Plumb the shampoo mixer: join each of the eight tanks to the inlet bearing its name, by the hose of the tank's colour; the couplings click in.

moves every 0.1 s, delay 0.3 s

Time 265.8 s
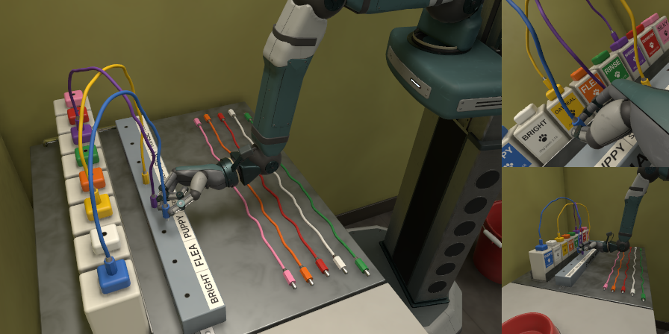C540 R458656402456520412410496544002t517535623i517559624m507545563e530564448

R500501501
hold
hold
hold
hold
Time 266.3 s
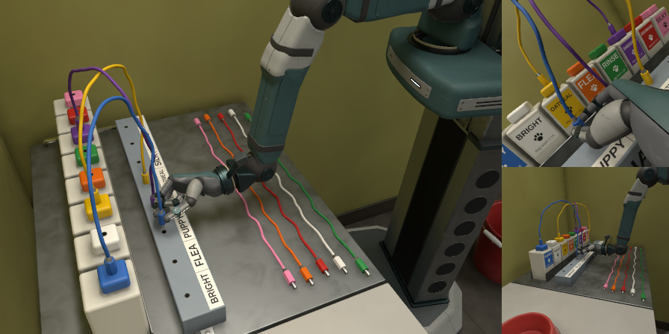C540 R457659402456518412410497544002t517535623i517559624m507545563e529569447

hold
hold
R500505500
R501510500
R501510500
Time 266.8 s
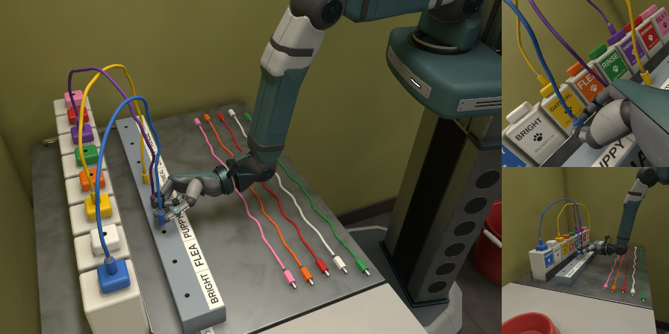C540 R457659402456518412410497544002t517535623i517559624m507545563e529569448

R500506500
R500504500
R500504500
hold
hold
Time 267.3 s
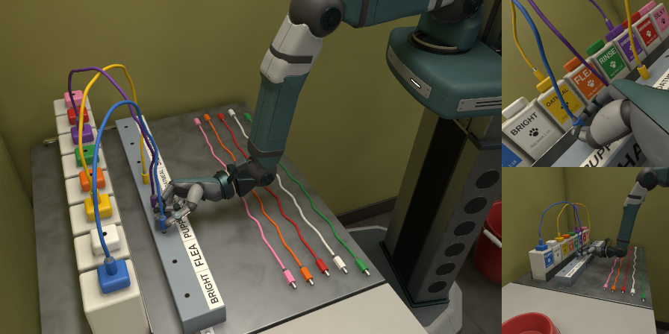C540 R457663402456518412410497544002t517535623i517559624m507545563e529573447

hold
hold
hold
R499500500503500494500
R498499500505500490500
R499500501504500491500
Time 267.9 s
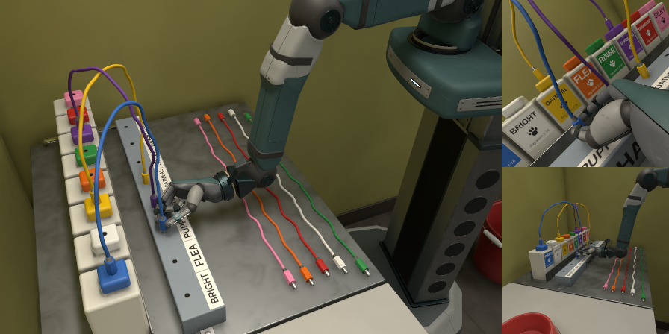C540 R457663402456518412410497544002t517535623i517559624m507545563e529573447

R500503501502500496500
R500506500t502521492i503477490
R501508500
R501509500
R502510500
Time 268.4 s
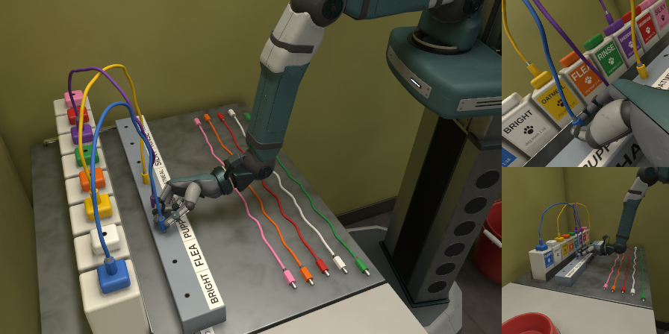C540 R457664402458526413410504544002t518535623i518559624m507545563e529568448

R501509499
R501509500t496521492
hold
Rt493521492
R501501499
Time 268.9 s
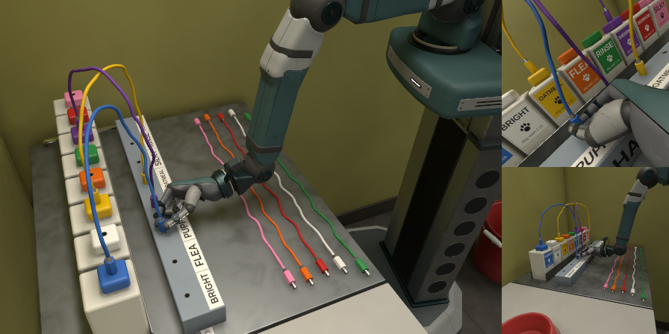C540 R457666402458526413410503544001t523535623i516558624m507545562e529570448

R501496499
Rt493521492i505477489
R500498500
hold
hold
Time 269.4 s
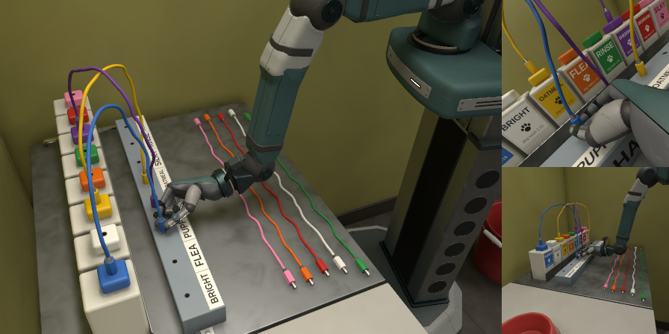C540 R457665402458527413410504544001t520535624i516559624m507545562e529569448

R500499500
hold
Rt495522491
R499499500
hold
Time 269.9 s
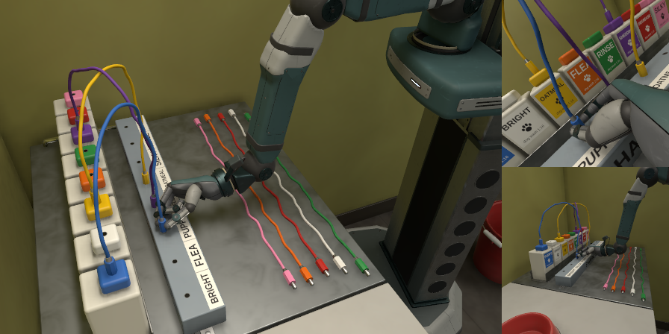C540 R457665402458527413410504544002t519535624i516558624m507545562e529569448

hold
hold
hold
hold
Rt496518493i504481492
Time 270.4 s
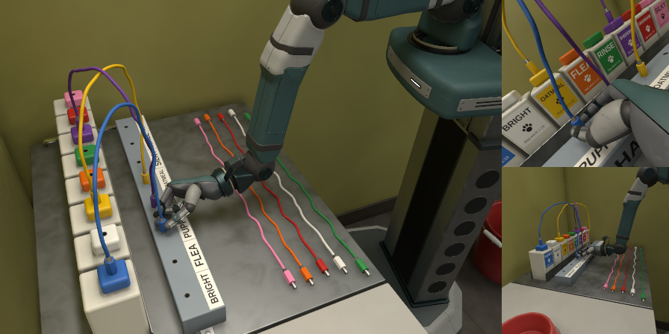C540 R457665402458527413410504544002t518535624i516558624m507545562e529569447

Rt498507498i501492498
Rt500499500i500501500
Rt500497500i499503500
R500500500i499503500
hold
R500499500501500500500
R500494499506499499500t499498500m500499504
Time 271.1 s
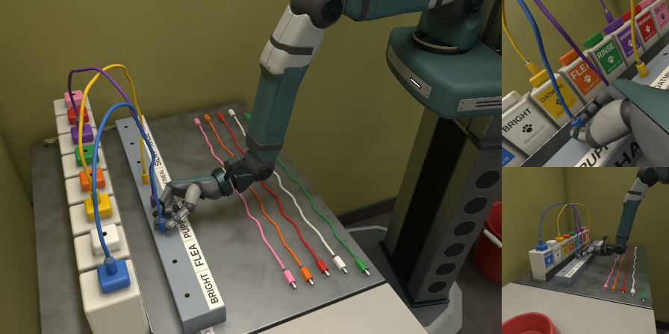C540 R457665402458527413410504544005t518532624i516560625m507545562e529569448

R499487498511498497500t498498500i500502500
R498483498514496496500m499499508
R498483498514496496500i500502500m499500505
R499489499510497497500t499499500
R500495499m500500502
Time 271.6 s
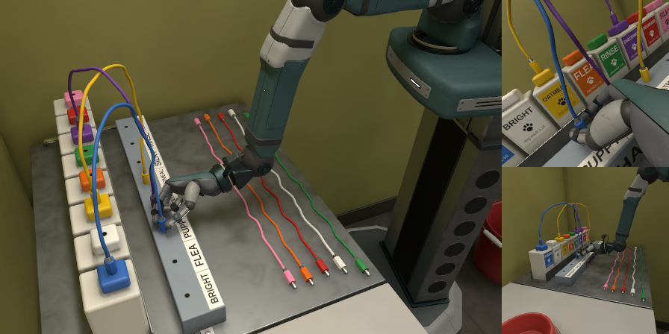C540 R456663402460534415410502543008t517530624i515562625m507544565e530564448

Rm500500502
Rm500500502
Rm500500502
Rm500500502
Rm500500502
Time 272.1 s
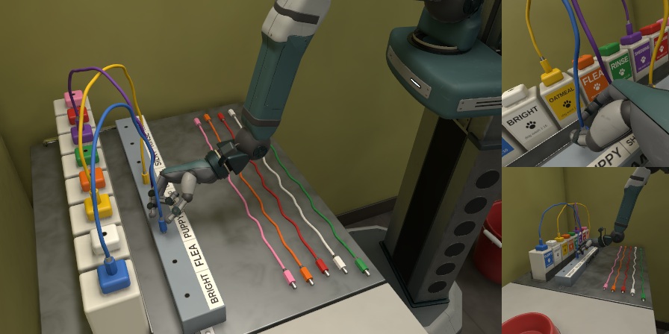C540 R456658401465547419408500540010t516529624i515565625m506543571e532555449

R501501500
Rm500501501
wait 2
R499500501t500504500i500497500
R499500502
hold
Rt499503500i500497500
Rt499503500
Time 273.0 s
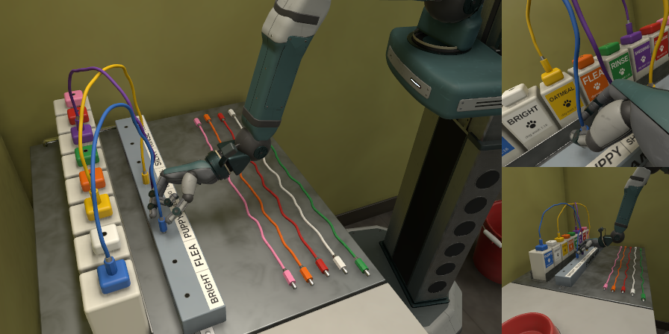C540 R456659401465547419408500540010t516529624i516564625m506544574e532555449

Ri500497500
Rt500503500i500497500
Rt500503500i500497500
R500500499t500503500i500497500
R501501498t500504500i500497500
R501503498i500497500
R500504499t500504500i500496500
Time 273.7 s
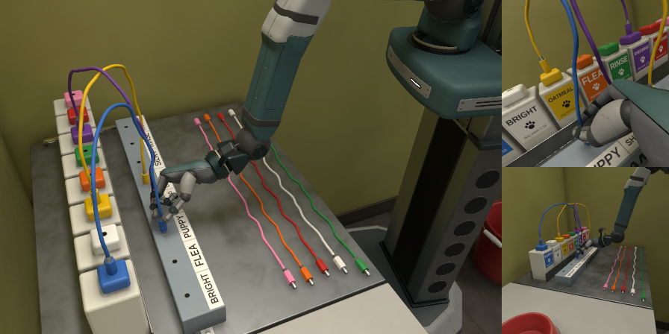C540 R456659402465547419408500540000t515536624i516558625m506544574e532555449

R500503500t500499500i500499500
Rt500508497i501492497m500500499
Rt501516494i503484494m500500497
Rt502524490i504478490
Rt502524489i505477489m500500497
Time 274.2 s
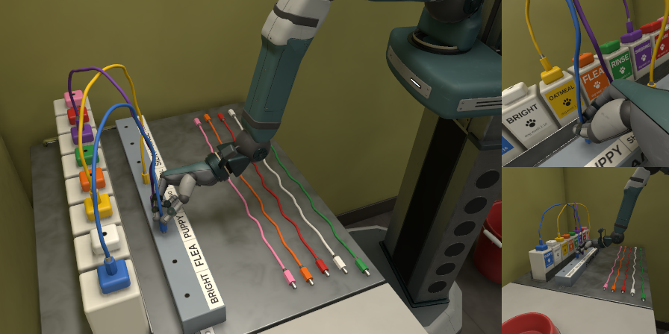C540 R456659401465547419408500539000t516539625i516555626m506544574e531556448

Rt502524489i504477488m500500497
Rm500500497
Rm500500497
Ri504479490m500500497
Rm500500497
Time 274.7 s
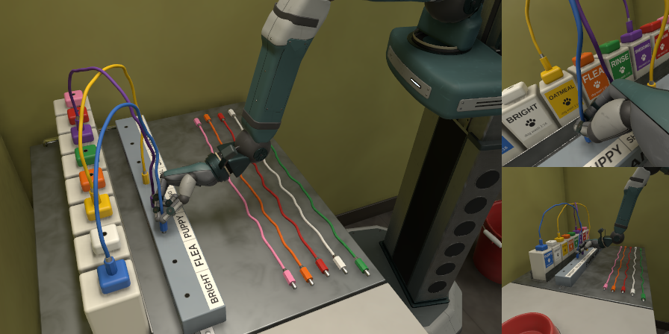C540 R456660401465547419408500539000t517543623i517552624m506544570e531556448

Rm500500497
Rm500500497
hold
Rm500501498
hold
